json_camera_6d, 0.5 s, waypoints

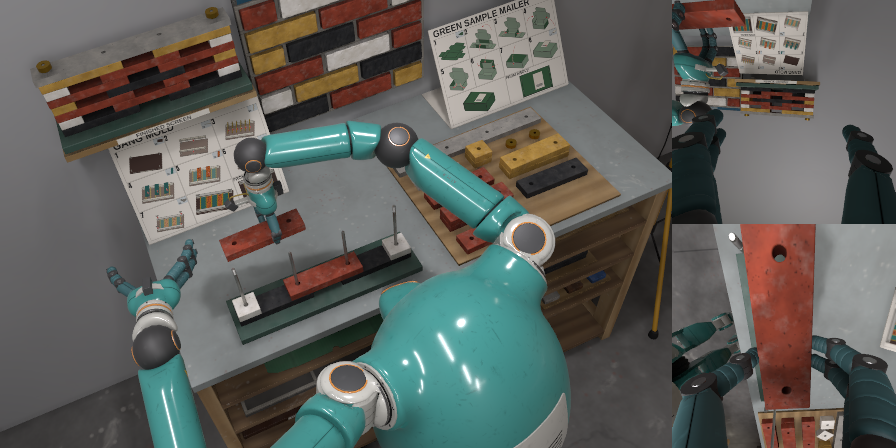R -148 11 1565, 10 64 76, -39 -67 63, 49, tips 0 -33 145, 12 34 146, -12 34 146. L -339 70 1254, -25 -53 81, -95 28 -11, 126, tips 0 75 145, 12 -74 147, -12 -74 147. Base. Camera 1421, -10 -65 -76
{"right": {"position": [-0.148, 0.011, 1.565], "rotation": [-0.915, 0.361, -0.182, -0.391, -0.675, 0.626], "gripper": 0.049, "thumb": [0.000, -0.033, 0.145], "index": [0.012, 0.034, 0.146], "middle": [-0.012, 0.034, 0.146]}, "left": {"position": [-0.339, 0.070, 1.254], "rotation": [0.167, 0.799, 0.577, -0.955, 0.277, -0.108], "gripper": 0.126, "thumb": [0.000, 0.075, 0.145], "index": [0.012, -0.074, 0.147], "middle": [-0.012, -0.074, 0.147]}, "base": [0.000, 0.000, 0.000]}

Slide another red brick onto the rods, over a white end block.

{"right": {"position": [-0.171, 0.018, 1.560], "rotation": [-0.915, 0.358, -0.188, -0.393, -0.679, 0.620], "gripper": 0.034, "thumb": [0.000, 0.002, 0.131], "index": [0.012, 0.005, 0.138], "middle": [-0.012, 0.005, 0.138]}, "left": {"position": [-0.338, 0.069, 1.254], "rotation": [0.166, 0.799, 0.578, -0.955, 0.276, -0.108], "gripper": 0.126, "thumb": [0.000, 0.075, 0.145], "index": [0.012, -0.074, 0.147], "middle": [-0.012, -0.074, 0.147]}, "base": [0.000, 0.000, 0.000]}
